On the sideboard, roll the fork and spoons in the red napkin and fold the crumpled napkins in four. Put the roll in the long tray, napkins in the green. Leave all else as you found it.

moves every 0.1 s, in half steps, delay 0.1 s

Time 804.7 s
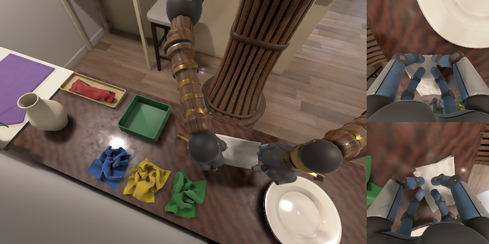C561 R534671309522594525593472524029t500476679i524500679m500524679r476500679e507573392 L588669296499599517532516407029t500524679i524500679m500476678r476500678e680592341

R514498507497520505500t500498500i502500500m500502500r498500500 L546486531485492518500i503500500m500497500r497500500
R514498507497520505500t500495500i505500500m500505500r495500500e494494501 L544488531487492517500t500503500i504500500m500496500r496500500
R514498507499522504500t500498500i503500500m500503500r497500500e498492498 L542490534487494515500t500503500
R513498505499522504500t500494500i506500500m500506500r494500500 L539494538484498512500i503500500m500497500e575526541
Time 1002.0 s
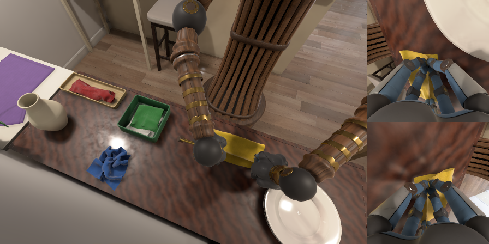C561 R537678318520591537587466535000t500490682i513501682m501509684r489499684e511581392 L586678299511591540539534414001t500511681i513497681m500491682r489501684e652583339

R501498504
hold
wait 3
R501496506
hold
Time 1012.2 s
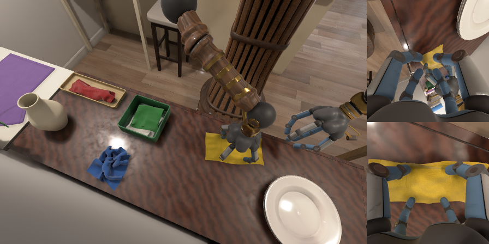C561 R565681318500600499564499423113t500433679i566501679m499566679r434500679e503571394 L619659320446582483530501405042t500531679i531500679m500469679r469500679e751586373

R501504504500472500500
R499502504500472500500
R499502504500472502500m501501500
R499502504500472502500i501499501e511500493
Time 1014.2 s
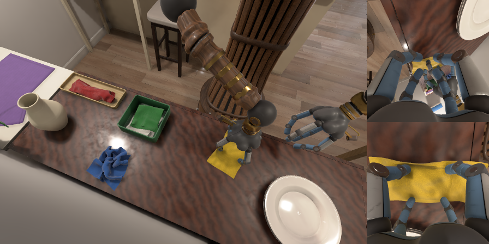C561 R566681320500600500598500520113t500433679i566500679m500566679r434500679e502570394 L619659320446582483530501405042t500531679i531500679m500469679r469500679e752586373

R504502518500480502500i501499501e502496500
R507502521500486500500
R506502519500490500500
R503502514
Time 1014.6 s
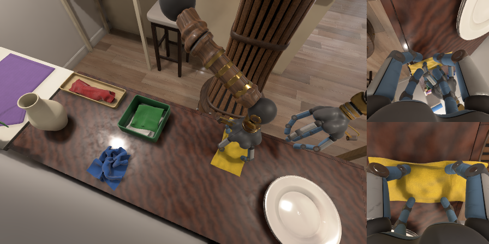C561 R567681323500600500593499537113t500433679i566499679m500566679r434500679e501569394 L619659320446582483530501405042t500531679i531500679m500469679r469500679e751586373

hold
Ri502501500
hold
Rr500499500
Ri502501500
R499498504 L499500504
R499492504 L498500509498502500500t500501500m500499500r499500500
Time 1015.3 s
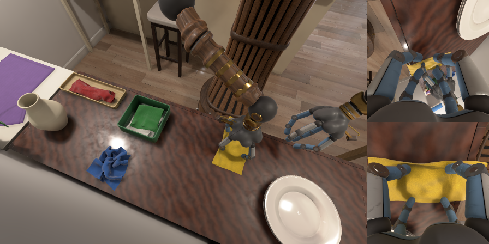C561 R567681324500600500592499539113t500433679i567500679m500566679r434500679e501569395 L619659320446582483530501405042t500531679i531500679m500469679r469500679e751586373

R498482502i500501500 L495502515497502503500
R499476504498498500500t500502500i497500500m500498500r502501500 L494504520495500503500
R499476515494498499500t500503500i496500500m499496500r504501500 L494506526493500506500
R499480523487498497500t500506499i491500499m499491499r509500499e471482517 L492508530493502506500t500501500i502500500m500499500r499500500
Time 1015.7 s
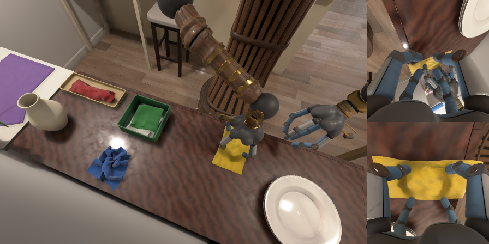C561 R567677325500600499592500539112t500434679i566500679m500566679r434500679e500567395 L618660323444581481530499404044t500531679i531500679m500468679r468500679e752588375

R500484529483498496500t500504500i496500500m500496500r503500500e464480522 L490508531493502506500
R499484533482498494500t500503500i496500500m500496500r504500500 L491510533492502508500t500501500m500499500r499500500
R502486534482496494500 L491510533492502508500
R501486533480496494500t500502500i497500500m500497500r503500500 L491510535492502508500
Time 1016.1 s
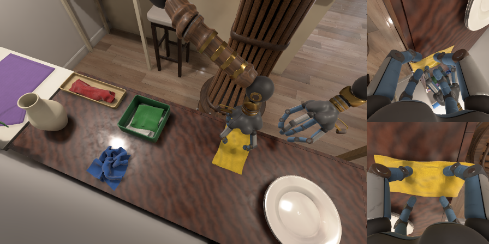C561 R567674330503599488591502541102t500439679i561500679m500560679r440500679e491563400 L616662329440577478528495404046t500532679i533500679m500467679r468500679e755595382

R501488533480496494500t500505499i493500499m500493499r507500499 L491510533491502506500
R500488535480496494500t500504500i496500500m500496500r504500500 L491510533491502506500t500501500i501500500m500499500r499500500
R500488535482498494500t500504500i496500500m500496500r504500500 L491510533492502508500
R502488534482498492500t500504501i496500501m500496501r504500501 L489510535492504508500t500502500i501500500m500498500r498500500
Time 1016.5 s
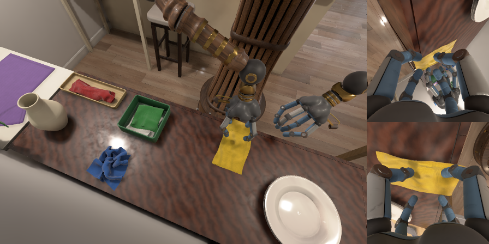C561 R568671337508595471590505543091t500444678i555500678m500555678r445500678e482563408 L614665336435571474527489404047t500533679i533500679m500467679r467500679e756602390

R502488534480496494500t500504500e466512538 L491512533491502506500m500499500r499500500
R501488533480496494500t500505500i496500500m500496500r504500500 L490512531491502506500
R501488533482498494500t500505500i495500500m500496500r504500500 L489512531492502508500
R500490535482498494500t500502500i496500499m500496499r504500499 L488514529492502508500
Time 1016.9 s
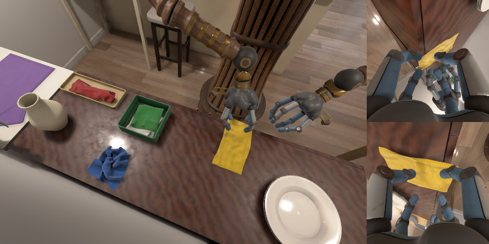C561 R569668344514590458589507544082t500449679i551500679m500550679r449500679e474565417 L612667343431566470526484405050t500535679i534500679m500466679r466500679e757610400

R501490533480496494500t500505499i491500498m500491498r509500498 L483516526491502506500
R503494532478496495500t500504500i496500500m500496500r504500500 L482520522491502504500e487538532
R504504534479494497500t500504501i497500501m500497501r503500501 L482522522493502504500e485538534
R508514537477492497500t500504501i498500501m500498501r503500501 L482520520491502506500e485534532
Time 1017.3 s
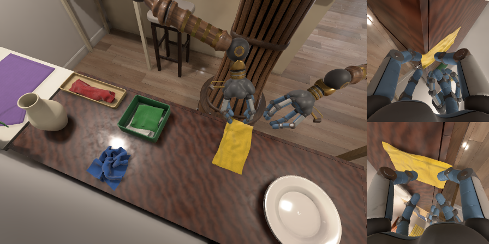C561 R569666350518582445588511545070t500454678i544500678m500544678r456500678e467574429 L608672348427560467526479406050t500535679i534500679m500466679r466500679e756618409

R513520538475492497500t500505500i496500500m500496500r504500500 L482520520491500506500e486532530
R512524536473492498500t500503499i496500499 L482520522491500504500e488524519
R512528536473492498500t500506498i492500498m500492498r508500498 L484520518491502504500
R512528536475492497500t500505500i496500500m500496500r504500500 L481520515493502504500e485518507
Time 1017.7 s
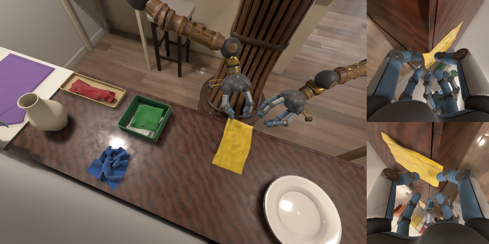C561 R572671357523569432586519548062t500459679i541500678m500541678r459500679e464589443 L604676352425555463526473407050t500535679i534500679m500466679r466500679e754624416

R514528534473492498500i497500501m500497501r504500501 L481518508495500503500e484518503
R510530528473492498500t500503501i498500501m500498501r502500501 L485514505e484518503
R508530517482494500500t500501499i497500499m500497499r503500499 L486514503498500500500e485514497
R503526503490498502500t500505498i492500497m500492497r508500497 L486512501e488508490
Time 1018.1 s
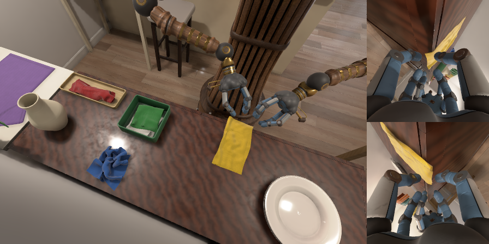C561 R575677364529555421583527549052t500464679i536500679m500536679r464500679e465606461 L600680354423552462526471408050t500535679i534500679m500466679r466500679e751628418

R502524498494500501500t500501500i499500500m500499500r502500500 L488510501498500500500e489506488
R501520496496500501500t500503500i497500499m500496499r504500499 L492508500e493504489
R502512498t500505499i494500498m500494498r507500498 L494506501e494502493
R500506498498500500500t500499501i502500501m500502501r497500501 Le497502497
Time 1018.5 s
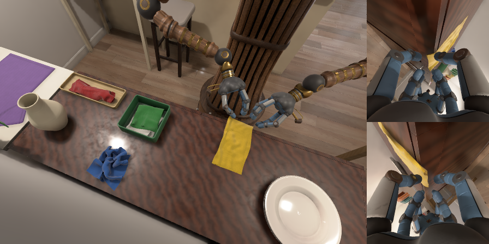C561 R575681363529552419582530548046t500467678i533500677m500532678r468500678e468613466 L598682353423551461526470408050t500535679i534500679m500466679r466500679e749630416

R498502500
hold
R500498502
Rt500499500
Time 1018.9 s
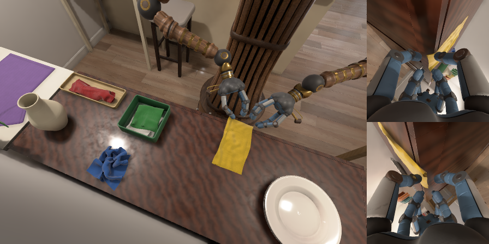C561 R575682362529551419582530548048t500466679i534500678m500534678r466500679e468613466 L597683353423551461526470408050t500535679i534500679m500466679r466500679e748630416

hold
hold
R500500500
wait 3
R500498498t500499500i501500500m500502500r498500500
R496496493t500497500i503500500m500503500r497500500
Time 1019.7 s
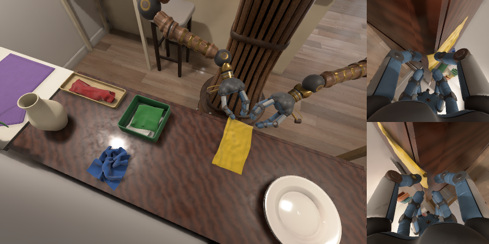C561 R575683362529551419582530548049t500465679i534500678m500534678r466500679e468614466 L597683353423551461526470408050t500535679i534500679m500466679r466500679e748630416

R493496487
R492498483
R492498483
R493498485
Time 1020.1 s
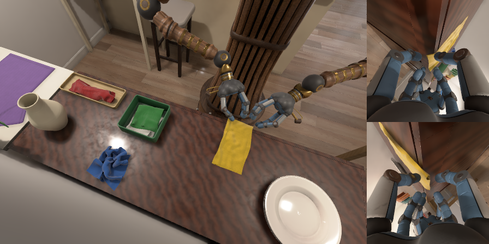C561 R574682359529551419582530548055t500462679i537500678m500537678r463500679e468612464 L597683353423551461526470408050t500535679i534500679m500466679r466500679e748630416

R493498485
R495498485
R495498489
R497498495t500503500i498500500m500498500r502500500
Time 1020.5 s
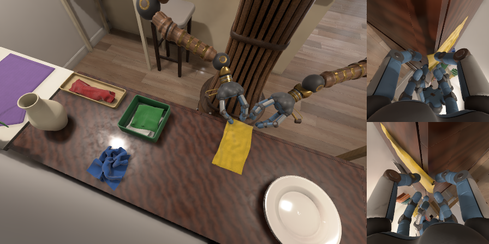C561 R572682356529551419582530548055t500462679i537500678m500537678r463500679e468611462 L597683353423551461526470408050t500535679i534500679m500466679r466500679e748630416

R496498499t500502499m500498499r503500499
R497498503t500505498i493500498m500493498r507500498
R497498505t500504500i497500500m500497500r504500500
R497498505i497500501m500498501
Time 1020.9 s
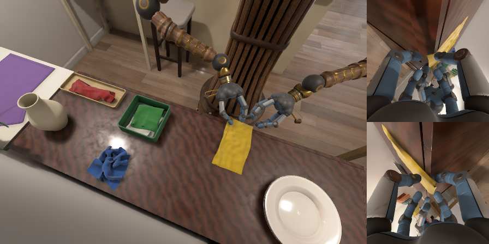C561 R571682354529551419582530548051t500465678i536500678m500535678r465500678e467611462 L597683353423551461526470408050t500535679i534500679m500466679r466500679e748630416

Rt500502501i498500501m500498501r502500501
R498498502t500504501i496500501m500497501r503500501
R497498505t500504500i495500500m500496500r504500500
R497500505t500505500i495500500m500495500r505500500
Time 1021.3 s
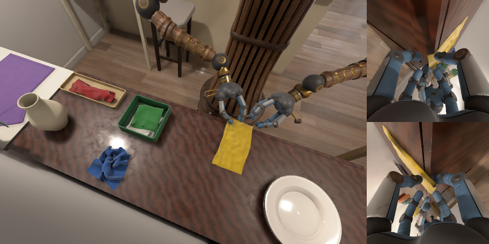C561 R571682355529551419582530548043t500469679i531500679m500532679r469500679e467610462 L597683353423551461526470408050t500535679i534500679m500466679r466500679e748630416

R495500505t500505500i495500500m500495500r505500500
R493502508t500505500i495500500m500495500r505500500
R494502510t500505500i495500500m500495500r505500500
R496502509t500501500i499500500m500499500r501500500
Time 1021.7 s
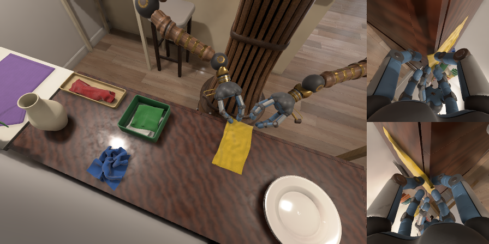C561 R570682356529551419582530548030t500476679i525500679m500526679r475500679e466610464 L597683353423551461526470408050t500535679i534500679m500466679r466500679e748630416

R497502507t500504498i494500497m500494497r506500497
R499500504t500507497i490500495m500490495r510500495
Rt500508496i488500494m500488494r512500494
Rm500492496
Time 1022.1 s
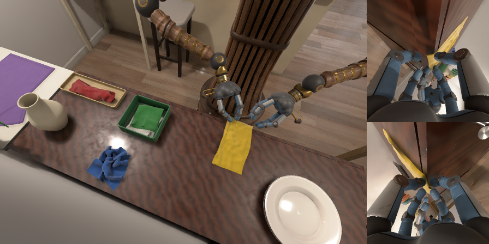C561 R569683357529551419582530548018t500481677i519500677m500519676r481500676e466610465 L597683353423551461526470408050t500535679i534500679m500466679r466500679e748630416

Rr504500498
Rm500498500r501500500
hold
Ri497500499r501500500
Rm500498499
Rt500502500r502500499
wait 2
Rt500502499i496499498m500497498r502500499
Rm500497499
Rr503500499
Rt500502499
hold
Rt500503499
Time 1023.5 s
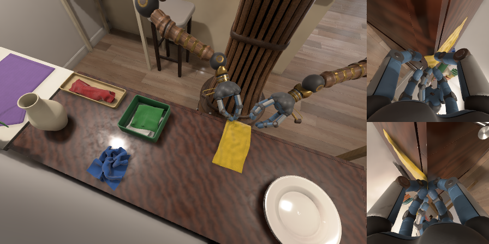C561 R569683357529551419582530548007t500486676i513501675m499512674r489499674e466610465 L597683353423551461526470408050t500535679i534500679m500466679r466500679e748630416

hold
hold
Ri495499498m501497498 L497500497500502502500i501500500m500499500r499500500
L493502489501504504500t500501500i502500500
L490504484501506506500
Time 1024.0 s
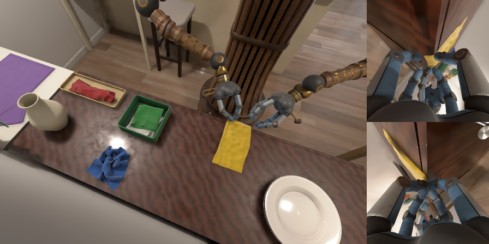C561 R569683357529551419582530548006t500486676i513501675m500512674r489499674e466610465 L597683353423551462526470408050t500535679i534500679m500466679r466500679e748630415

L489502480502508508500m500499500r499500500
Rm500497499 L487502480502510508500
L486502483503510505500
L483498489501506504500
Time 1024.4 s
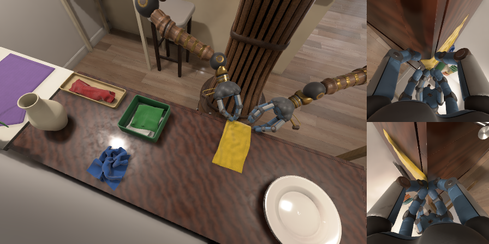C561 R569683357528551419582530548006t500486676i513501675m500512674r489500674e466610465 L595683349419548466522472407052t500536679i536500679m500465679r465500679e748625404

Rr503501499 L482496500
L481496506
L479496509
Rt500504498 L481496508
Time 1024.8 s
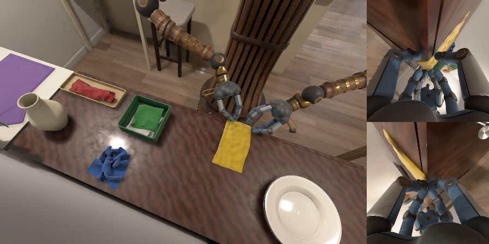C561 R569683357529551419582530548006t500486676i513501675m500512675r490500674e466610465 L590683348416546470519473406052t500536679i536500679m500464679r464500679e745625399

L483498508t500499499i498500499m500501499r501500499
Rm500497498r502500499 L483498508t500499500i499500500m500501500r501500500
L484498510t500497500i497500500m500503500r503500500
L486496509t500498499i497500499m500502499r503500499
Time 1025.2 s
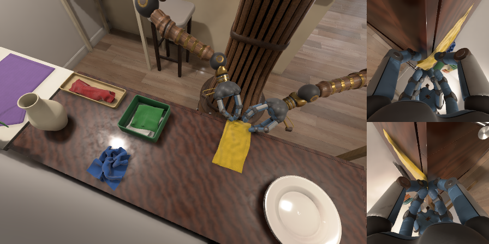C561 R569683357529551419582530548006t500486676i513501675m500512675r490500674e466610465 L587683349417546470519473406051t500535679i535500679m500465678r465500679e742628400

Ri495499498 L489496507t500495498i492500497m500508497r508500497
Lt500492497i488500496m500511496r511500496
L501496504t500497501i497500501m500502501r502500501
L505496503t500499502i500500503m500499503r500500503
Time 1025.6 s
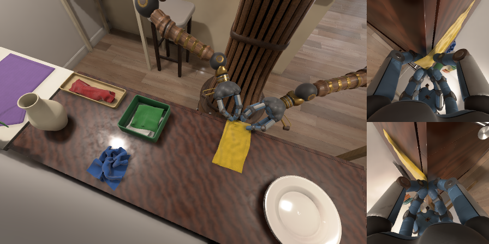C561 R569683357529551419582530548005t500486676i512501675m500511674r490500674e466610465 L584682350417546470519473406038t500529677i528500677m500472676r472500676e741629400

Ri495499497 Lt500499502i500500503m500499503r499500503
L504498501t500496501i496500501m500503501r503500501
L507498503t500495500i494500500m500505500r506500500
Rr503500499 L509500504t500495500m500506500r506500500
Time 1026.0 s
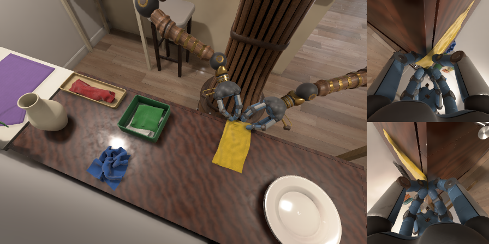C561 R569683357529551419582530548005t500486676i512501675m500511674r490500674e466610465 L585682350417546470519473406035t500526679i526500680m500472679r473500679e741629400

L511502504t500498499i498500499m500503499r502500499
Lt500496498i494500497m500505497r505500497
Lt500498500i499500500m500502500r502500500
Rm500497498 Lt500498500i496500499m500503499r504500499
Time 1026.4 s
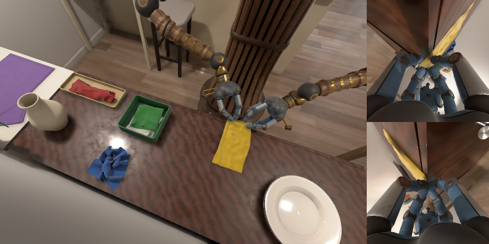C561 R569683357529551419582530548005t500486676i512501675m500511674r490500674e466610465 L586682351416546470519473406024t500522678i521500678m500478678r478500678e743628401

Lt500497498i494500497m500506497r507500497
Lt500493497i489500495m500511495r511500495
Lt500495497i492500496m500508496r508500496
Lm500505498
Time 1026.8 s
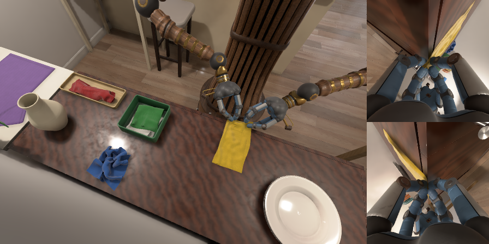C561 R569683357529551419582530548005t500486676i512501675m500511674r490500674e466610465 L586683351417546470519473406013t500517676i514500676m500484675r486500675e743628401

Lt500499500m501502500r501500500
Lt500500501i499500500m501500501r498500501
Lt500498499i496500498m501503498r501500499
Lt500497498i495500497m501505497r504500498
Li494500497
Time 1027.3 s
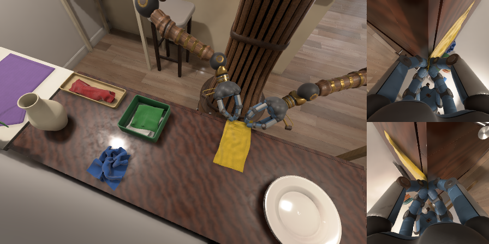C561 R569683357529551419582530548005t500486676i512501675m500511674r490500674e466610465 L586683351417546470519473406010t500515676i513500675m499486675r488500674e743628401

Lt500497499m501505498
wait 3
R500496500502502502500 L500496500502500500500
R500492498506502501500 L500492498505500497500
R498486492511504502500 L499486494509500496500e497482470
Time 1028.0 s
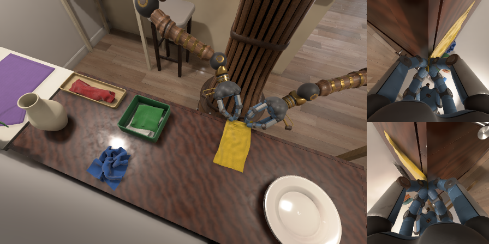C561 R569683357528552419582530548005t500486676i512501675m500511674r490500674e466610464 L586683351417546470519474406009t500515676i512500675m499487675r490501674e743628400

R497480488515506503500 L496480491513500495500
R495474487519508502500 L497474488517498492500
R495472487523510501500 L495472487518498490500
R497472486523510503500 L495470487518500490500t500496498
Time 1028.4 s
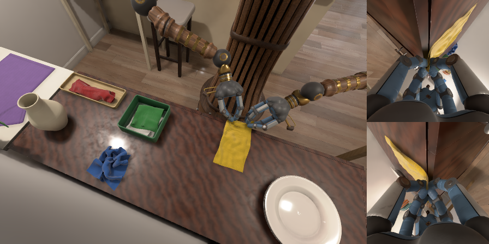C561 R568679354524561424584526547005t500486676i512501675m499511674r490500674e465601454 L586679348419553475519483403009t500515676i512500675m499487675r490501674e742622391

R495472485523510503500 L495470487519500492500
R494472483525508501500 L495472485518498490500
R492472483524506499500 L492472483520500489500r503499499
R492474481523504495500 L492472481522500489500
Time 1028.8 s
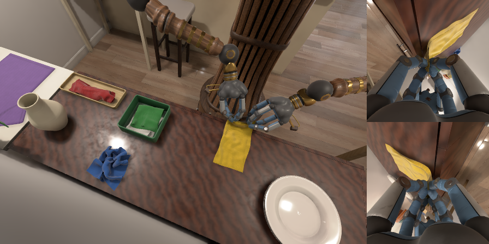C561 R567673351518574435587518545005t500486676i512501675m499511674r490500674e465587439 L585673345424562482519496402009t500515676i512500676m499486675r490501674e739611377

R491474479525502492500 L494474481520500489500i494500497e473434434
R490474482525500492500 L494476481520500489500m501506497
R490476482523500495500 L493476479522498489500
R489478480523500495500 L491476479522498489500
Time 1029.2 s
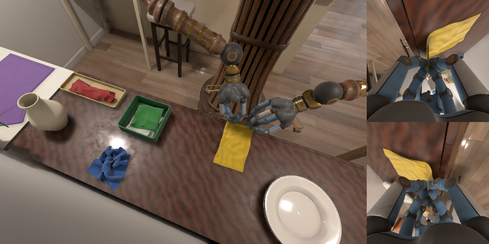C561 R565668347521584450589505545006t500486676i512501675m499512674r490500674e466569429 L583668341429570493520510403009t500515676i512500676m499486676r491500674e734596362

R489480478525500492500 L490478475520500489500
R486482474523500493500 L490482475520500489500
R486484474521500493500 L490484475520500489500
R486488474521500493500 L490486474518500490500
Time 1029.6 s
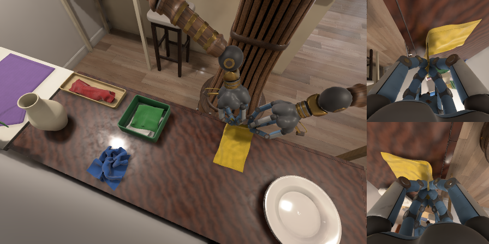C561 R563664342525590465589493545006t500487676i512502675m499512674r490499675e470553421 L581664335435576505522525406009t500515676i512500676m499487676r491500674e726583351

R486490472521500495500 L490488472518500490500
R486490472520500496500 L490490474518500490500
R487492476520500496500e516514480 L490492474516500490500e456494479
R487494478518500496500e515518482 L490492475514500491500e459492481
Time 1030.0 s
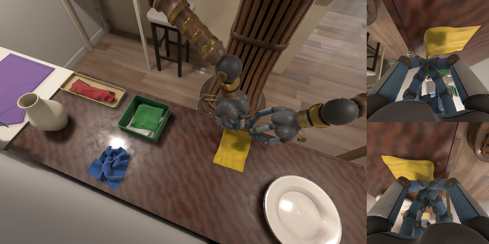C561 R561662336529593480589482543006t500487676i512502675m499512674r490499675e474548416 L579661329441579517525537410009t500515676i512500676m499487676r491500674e718580346

R490494482515500495500e513524485 L494492481512500491500
R492496490511500495500e507520486 L495492487509500494500
R495496495506500499500e507514492 L498494492505500497500
hold
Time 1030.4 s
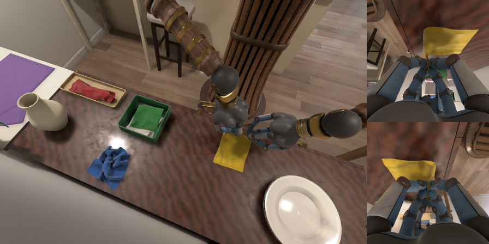C561 R559661332533594491588473540006t500487676i512502675m499512674r490499675e477551413 L577660325446580525527544415009t500515676i512500676m499487676r491500674e711578343

L502498500500500500500
hold
hold
R496502499502500500500 L500500500
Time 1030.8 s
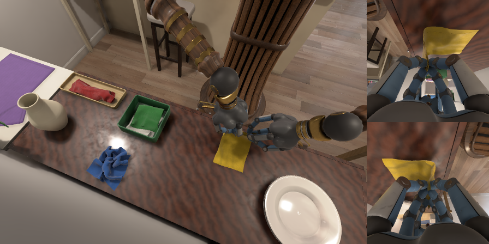C561 R559661331533594492588473540006t500487676i512502675m499512674r490499675e477551413 L577660324446580526527545415009t500515676i512500676m499487676r491500674e710578343

R495504495 L499502496502500498500
R492506490504500499500 L498504490503498497500
R490508484505500497500 L495506485505498497500
R489510480507498496500 L492510481507500494500
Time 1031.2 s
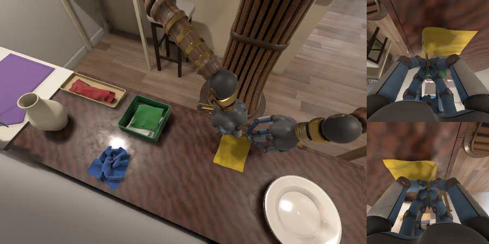C561 R558661330534594494587471539006t500487676i512502675m499512674r490499675e478554412 L576660323447580527528547416009t500515676i512499676m499486676r491500674e708579342

R487510478507498496500 L491512477507498492500
R485512477507498496500e520532481 L490510475507498494500
R487512476507498496500e524530478 L491510477507498494500e457504489
R488510476509498494500e528532477 L490510475507498492500
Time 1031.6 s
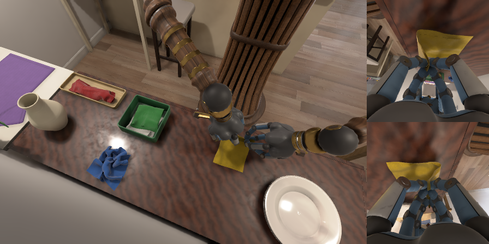C561 R556663325537593499586466539006t500487676i512502675m499512674r490499675e481560409 L575663319450581531530550419009t500515676i512499676m499486676r491500674e701581341

R487510476507500494500 L490508475507498492500
R487514476507500496500 L489512478507498494500
R487514476507498496500 L491512477507498494500
R489514478507498496500 L493514479507498494500
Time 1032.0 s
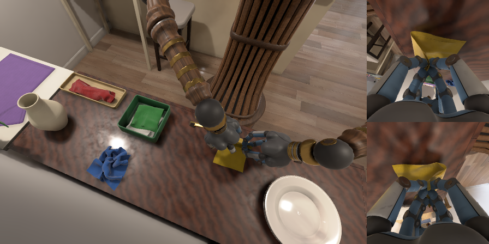C561 R553667319542591506583459537006t500487676i512502675m499512674r490499675e486566405 L572666312454581536534554423009t500515676i512499676m499486676r490501674e692582339

R489516480507500496500 L493516479507498494500
R489518480506498499500 L492518481507498496500
R489520480506498499500 L492518483505500497500e449510499
R489520480508500498500 L494520483505500495500e445508500
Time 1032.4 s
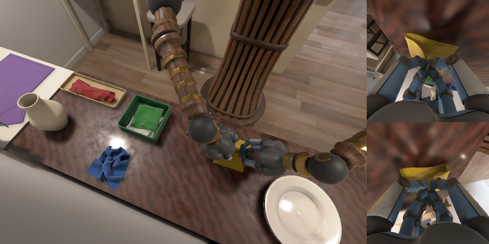C561 R551670313545589512581454536006t500487676i512502675m499512674r490499675e493573401 L570670308456580541537558427009t500515676i512499676m499486676r490501674e683585338

R490520482508500498500 L494518481505498497500e443512500
R490518482505498497500 L494518483505498497500
R493516485504498499500 L495516487503498497500
R493512489504500499500 L496512491503500497500
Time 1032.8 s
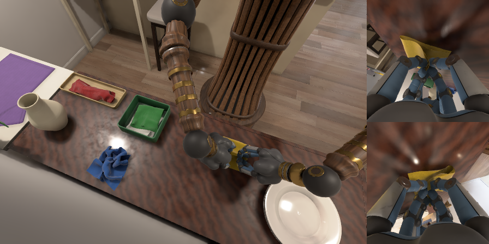C561 R549675308547586518580450534006t500487676i512502675m499512674r490499675e505579395 L568674303458579545539560430009t500515676i512499676m499486676r490501674e673587338

R494508493 L498508492502500498500
R496506499502500500500 L499504496502500498500
R498500500 L500502500
R498498502 L500500502
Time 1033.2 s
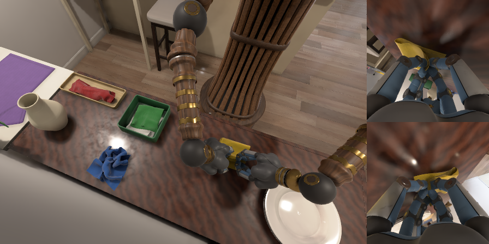C561 R548678306548585520579448532006t500487676i512502675m499512674r490499675e513582391 L567677301459578547540561432009t500515676i512499676m499486676r490501674e667588339

hold
hold
hold
R499496504497500503500m501496499 L502496502496500501500
R499496504495500503500t500499500i499498499m501500500r498501500 L502494502494500501500t500500499i498501499m501502499r499500501
